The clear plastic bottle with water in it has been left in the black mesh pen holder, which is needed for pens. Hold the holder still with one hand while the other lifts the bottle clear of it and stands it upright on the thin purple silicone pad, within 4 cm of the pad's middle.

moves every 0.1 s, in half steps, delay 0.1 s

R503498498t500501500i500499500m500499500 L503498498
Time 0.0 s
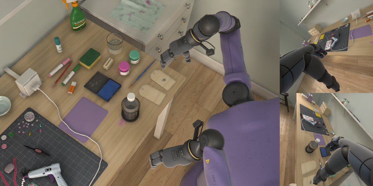C560 R546749426500600500402500482083t517489604i526592607m507592607e607751476 L535749329500600500598500518083t517511604i526408607m507408607e575717259

R502506499t500508501i500493500m500493500 L499504505505500501500
R502518499500498500500t500508502i500494501m500497500 L491516517513502502500
R500528500500496500500t500507501i500495500m500495500 L483528529518502503500
R499538498500494500500i500496500m500496500 L477540540524502502500
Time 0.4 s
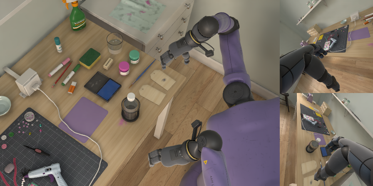C560 R545752426500600500402501481075t517496606i526587607m507587607e607753476 L533752331499600506599500517083t517511604i526408607m507408607e573718259

R495544496500494500500i500496500m500496500 L473546549530504503500
R488550491500494500500t500502500i500498500m500499500 L471552553534504505500
R476552487499492503500t500514501i500490500m500495500 L468556555535504504500
R466550483499492503500t500499500i500500499m500501500 L466558556537504503500e468556505
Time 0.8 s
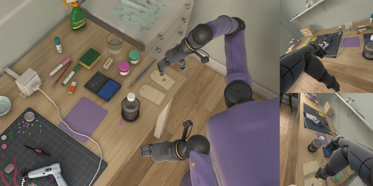C560 R543763425501600500403501476068t517500606i526583607m507583607e613754477 L527763343497596528599499514083t517511604i526408607m507408607e567727259

R457542479500492500500t500507500i500494500m500497500 L467556557537504503500
R448532476500490500500t500494499i500501500m500501500 L469556556535504504500
R441518472500490500500 L467558557535504504500
R441508472500492500500 L469556556538504505500
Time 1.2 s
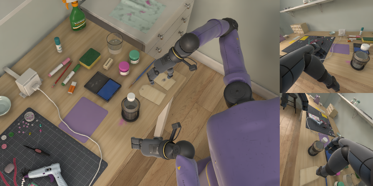C560 R532772420500600500405500469061t517503606i526580607m507580607e606755477 L519776357496585552599498511083t517511604i526408607m507408607e560740261

R440500471501492502500 L470556558538504505500
R441492472501492502500 L471554560535502504500e483582529
R445490475500492500500 L472554562535502504500e487584533
R449490477499492503500 L476552564535504504500e493592539
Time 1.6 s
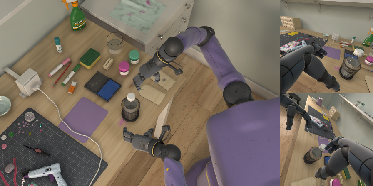C560 R519772414501600500407501463066t517500606i526581607m507581607e584766473 L511788371496568573600498507083t517511604i526408607m507408607e555758266

R455490476499492503500 L481548561533504504500e500592542
R463490481500494500500 L486538555528502504500e505582544
R469494484500496500500 L491530547525502503500e508570540
R473494486501496502500e470504481 L495524538521502504500e510556536
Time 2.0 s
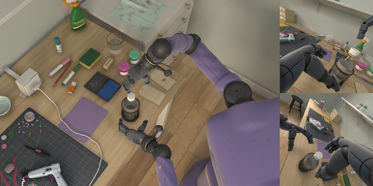C560 R509771410500600500409500458066t517500606i526581607m507581607e570771466 L507798384497549587600499504083t517511604i526408607m507408607e555776275

R485494490 L498514524513500502500e510536524
R496494493
hold
R502498499
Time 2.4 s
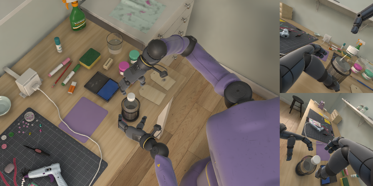C560 R505770408500600500410500457066t517500606i526581607m507581607e566771464 L506801389497542591600500504083t517511604i526408607m507408607e557784280

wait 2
R503496498
R506494499 L503492498
L505492497
R503494498
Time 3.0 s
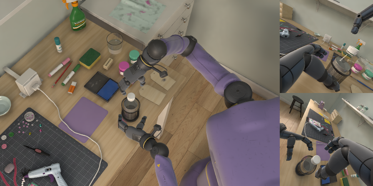C560 R506770408500600500410500457066t517500606i526581607m507581607e566771464 L506801389497542591600500504083t517511604i526408607m507408607e557784280

hold
hold
R502508492t500505500i500496500m500496500 L499506510
R501518486t500512500i500489500m500489500 L496514524
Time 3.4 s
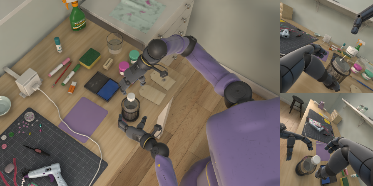C560 R506770408500600500410500457066t517500606i526581607m507581607e566771464 L506800389497542591600500504083t517511604i526408607m507408607e557784280

R500528484t500512500i500489500m500489500 L495520534
R500532484t500503500i500498500m500499500 L495522538501500502500
R500532488499500498500t501513499i500491498m500496499 L498520536
R501530495t500502500i500496500m500498500 L501516532
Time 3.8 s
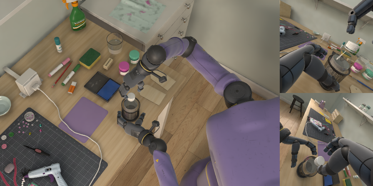C560 R505776405500600500410500457046t517510606i526571607m507571607e567773464 L505805396497542591600500503083t517511604i526408607m507408607e558787288

R501524497t501512498i500488498m500493499 L500512528500500500500
R502518499t499497500i500499500m500499500 L501506521
R503508498i500501500m500501500 L502502511
R503500498
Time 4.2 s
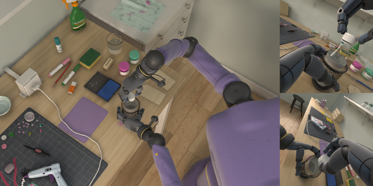C560 R505782405501600500410500457032t517518605i526565606m507565606e568774465 L504808402497542591600500503083t517511604i526408607m507408607e561788295

Rt500497500
hold
Rt500506500i500494500m500494500 Lt500495501i500506500m500506500
R502500499t500512500i500488500m500488500 Lt500489501i500512500m500512500
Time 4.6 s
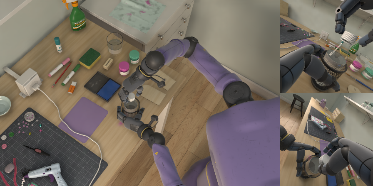C560 R505783405501600500410500457039t517512605i526568606m507568606e569775465 L504809403497542591600500503083t517511604i526408607m507408607e561788296

R502504499t500512500i500488500m500488500 L503496498t500489501i500512500m500512500
Rt500505500i500496500m500496500 Lt500494500i500499500m500505500
Rt501507498i500497498m500500499 Lt500494501i500503500m500501500
Rt501517495i500491496m500497498 Lt500484502i500510501m500505501
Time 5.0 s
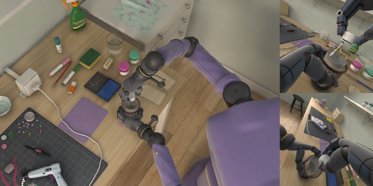C560 R505783405500600500410500457025t517518606i526559607m507560607e569775465 L504809403497542591600500503073t517504605i526415606m507415606e561788296

Rt502523492i500486494m500493497 Lt501475501i500519500m500511501
Rt501521493 Lt501472501i500520500
Rt501523493i500483494m500490497 Lt502472500i500520499m500511500
Rt499522493
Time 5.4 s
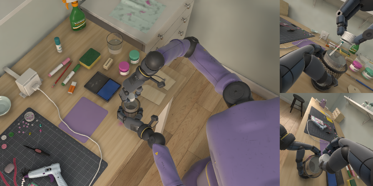C560 R505783405500600500410500457023t519522605i526560606m507560606e569775465 L504809403497542591600500503071t516503606i526416607m507416607e561788296

hold
hold
R502482499
R502462499
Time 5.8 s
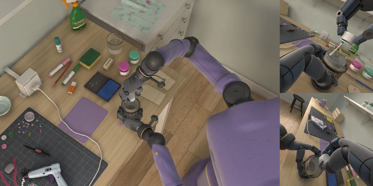C560 R505783405500600500410500457022t519521605i526559606m507559606e569775465 L504809403497542591600500503071t516503606i526416607m507416607e561788296

R503438498
R503420498
R503406498
R501398497t497523492
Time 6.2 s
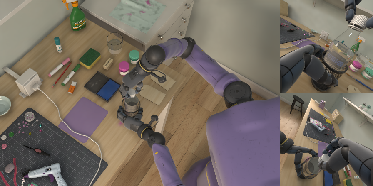C560 R505770405501600500410501457022t520521605i526559606m507559606e561771460 L504808403497542591600500503071t517503606i526416607m507416607e561788296

R491400496e457452463
R471410494e470436469
R440444494498500501500e469450465
R413476492e464472456
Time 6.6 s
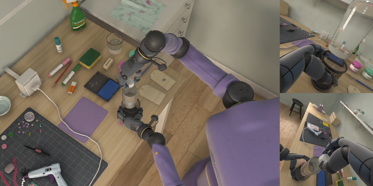C560 R501753405501600500410501457022t519521605i526559606m507559606e555762455 L504809403497542591600500503071t517503606i526416607m507416607e561788296

R399500488
R399504488
R401510487
R403516491
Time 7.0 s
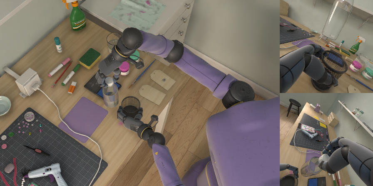C560 R481751403501600499410501457022t519521605i526559606m507559606e547756444 L504809403497542591600500503071t517503606i526416607m507416607e561788296

R409532492t496523492
R419548490
R438564493
R456570494
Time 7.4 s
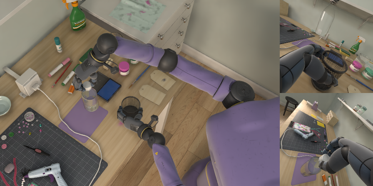C560 R459760401502600500410501457023t518521605i526559606m507559606e539756429 L504808403497542591600500503071t517503606i526416607m507416607e561788296

R473570498
R486562497
R496552498
R499542498
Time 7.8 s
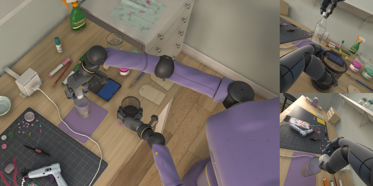C560 R453775400501600500410501457023t518521605i526559606m507559606e538762429 L504808403497542591600500503071t517503606i526416607m507416607e561788296

R502532499
R502522499
R503514498
R502506496
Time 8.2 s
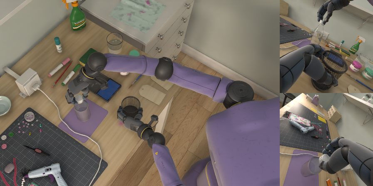C560 R453783400501600500410500457023t518521605i526559606m507559606e539767431 L504808403497542591600500503071t517503606i526416607m507416607e561788296

R503502498
Lt503473500
Rt496523493
hold
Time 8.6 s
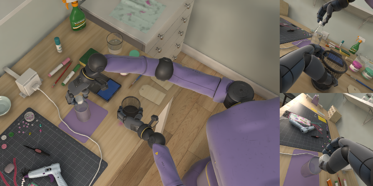C560 R453784400500600499410500457023t518521605i526559606m507559606e539768431 L504808403497542591600500503071t516503606i526416607m507416607e561788296

R503496498
hold
R503496498
hold
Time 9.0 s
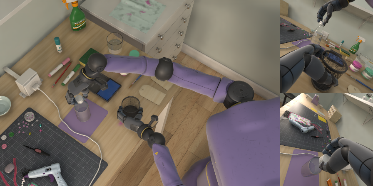C560 R452784400501600500410500457023t516520606i526559606m507559606e539767431 L504809403497542591600500503071t517503606i526416607m507416607e561788296

R503494498
hold
hold
hold
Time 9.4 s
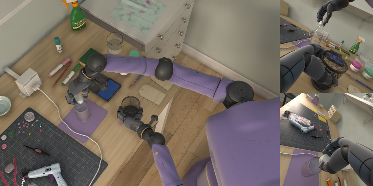C560 R452784400501600500410501457023t516520606i526559606m507559606e539767431 L504809403497542591600500503071t517503606i526416607m507416607e561788296

Rt499523492i500485494m501492497 Lt502474500i500518499
R504498500t499511497i500493498m500496499 L502496496t501488501i500509500m500505500
Rt500499500i500501500m500501500 Lt500501500i500499500m500499500
R503496498t500498500i500502500m500502500 Lt500502500i500497500m500497500
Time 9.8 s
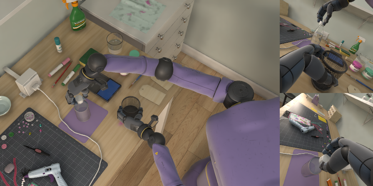C560 R453784400501600500410500457024t516520605i526560606m507560606e539768431 L504809403497542591600500503072t517503606i526416607m507416607e561788296

Rt500496500i500504500m500504500 Lt500503500i500496500m500496500
Rt500489500i500511500m500512500 Lt500506499i500493500m500494500
Rt501480499i500517500m500519500 L503498498m500495500
Rt501484499m500514500
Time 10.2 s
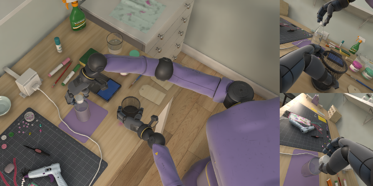C560 R452784400501600500410500457035t516514606i526565606m507565606e539767431 L504808403497542591600500503081t517508605i526411607m507411607e561788296

R503496498t501492500 L504496495i500499500
R503484498t500499500 L503488482
R503470498t500502500 L503482466
R508454498t500502500 L505474450
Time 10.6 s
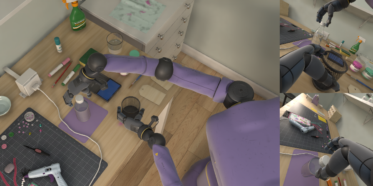C560 R452783400501600500410500457063t517500605i526579606m507579606e538767430 L504808401497542591600500503083t517511604i526408607m507408607e560788294

R514444503 L507468438
R527436509 L505458431e484474428
R541434517 L505452427e487464424
R549442519 L506450433
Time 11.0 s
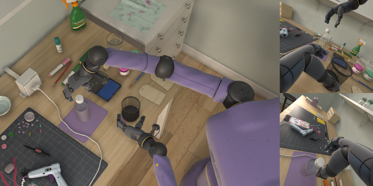C560 R455772401501600500410500457061t516502605i526579606m507579606e539761430 L505801389497542591600500504083t517511604i526408607m507408607e557786280

R548452518 L506452440
R540464516 L503460451
R532470514 L503468463
R520482506 L504482479
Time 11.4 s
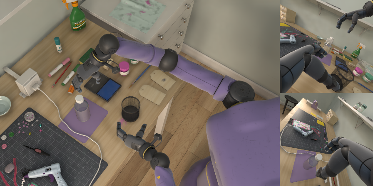C560 R465761406500600500410500457061t516502605i526579606m507579606e543759438 L505791375497542591600500504083t517511604i526408607m507408607e556779265

hold
hold
hold
hold
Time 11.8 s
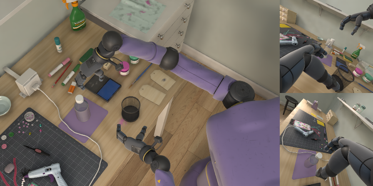C560 R466760407501600500410500457061t516502605i526579606m507579606e543759438 L505790373497542591600500503083t517511604i526408607m507408607e556778264

hold
hold
hold
hold
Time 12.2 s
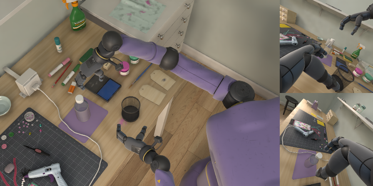C560 R466760407501600500410500457061t516502605i526579606m507579606e543759438 L505790373497542591600500503083t517511604i526408607m507408607e556778264

hold
hold
hold
hold
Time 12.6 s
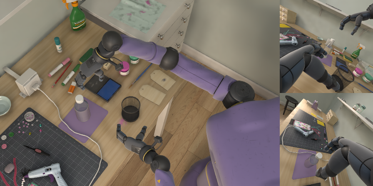C560 R466760407501600500410500457061t516502605i526579606m507579606e543759438 L505790373497542591600500503083t517511604i526408607m507408607e556778264

done
